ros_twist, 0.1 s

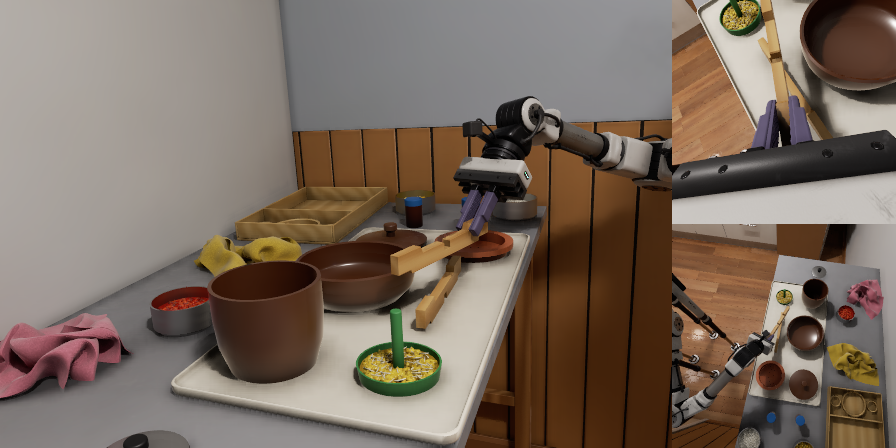R 599 221 110, -1 73 -68, 100 2 1, 13. Camera 92 984 375, 71 -66 -26, -69 -71 -8

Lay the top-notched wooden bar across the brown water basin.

twist: {linear: {x: 0.038, y: 0.059, z: 0.036}, angular: {x: 0.02, y: -0.08, z: -0.68}}
gripper: {position: 0.000}
